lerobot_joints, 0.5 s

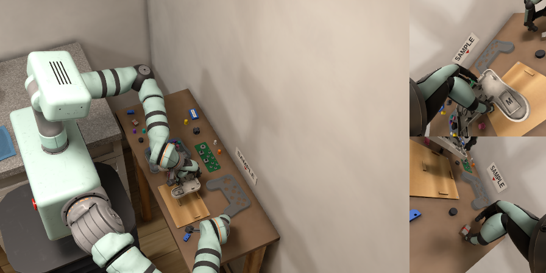R joints 30 68 -51 119 61 -53 39, 403 -220 47, -1 0 -100, 80 60 -1, 22, tips 13 15 105, 13 63 105, 5 37 63. L joints 77 25 -86 113 76 -111 140, 381 -17 95, -7 5 -100, -100 2 7, 40, tips 13 -3 105, 13 -73 106, 5 -38 53. Torso joints 326. Base. Camera 4 -836 1452, 29 55 -78, 90 -44 3
{"right_j1.pos": 29.7, "right_j2.pos": 67.6, "right_j3.pos": -51.1, "right_j4.pos": 119.5, "right_j5.pos": 60.6, "right_j6.pos": -52.6, "right_j7.pos": 39.0, "right_grip.pos": 27, "right_thumb_x.pos": 12.9, "right_thumb_y.pos": 15.4, "right_thumb_z.pos": 104.7, "right_index_x.pos": 13.1, "right_index_y.pos": 63.4, "right_index_z.pos": 105.1, "right_middle_x.pos": 5.2, "right_middle_y.pos": 36.5, "right_middle_z.pos": 62.6, "left_j1.pos": 76.6, "left_j2.pos": 25.3, "left_j3.pos": -86.1, "left_j4.pos": 112.8, "left_j5.pos": 76.5, "left_j6.pos": -111.4, "left_j7.pos": 140.4, "left_grip.pos": 50, "left_thumb_x.pos": 12.8, "left_thumb_y.pos": -2.6, "left_thumb_z.pos": 104.7, "left_index_x.pos": 13.2, "left_index_y.pos": -72.9, "left_index_z.pos": 105.5, "left_middle_x.pos": 5.2, "left_middle_y.pos": -37.6, "left_middle_z.pos": 53.0, "t1.pos": 326.4, "forward.pos": 0.0, "left.pos": 0.0, "turn_left.pos": 0.0}

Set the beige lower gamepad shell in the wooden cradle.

{"right_j1.pos": 29.7, "right_j2.pos": 67.5, "right_j3.pos": -51.1, "right_j4.pos": 119.4, "right_j5.pos": 60.6, "right_j6.pos": -52.6, "right_j7.pos": 39.0, "right_grip.pos": 28, "right_thumb_x.pos": 13.0, "right_thumb_y.pos": 15.3, "right_thumb_z.pos": 104.6, "right_index_x.pos": 13.1, "right_index_y.pos": 63.6, "right_index_z.pos": 105.2, "right_middle_x.pos": 5.2, "right_middle_y.pos": 36.5, "right_middle_z.pos": 63.0, "left_j1.pos": 73.7, "left_j2.pos": 14.2, "left_j3.pos": -88.9, "left_j4.pos": 100.7, "left_j5.pos": 71.6, "left_j6.pos": -108.6, "left_j7.pos": 140.2, "left_grip.pos": 31, "left_thumb_x.pos": 13.9, "left_thumb_y.pos": -28.9, "left_thumb_z.pos": 101.7, "left_index_x.pos": 14.7, "left_index_y.pos": -48.9, "left_index_z.pos": 102.5, "left_middle_x.pos": 5.2, "left_middle_y.pos": -37.6, "left_middle_z.pos": 53.0, "t1.pos": 326.4, "forward.pos": 0.0, "left.pos": 0.0, "turn_left.pos": 0.0}
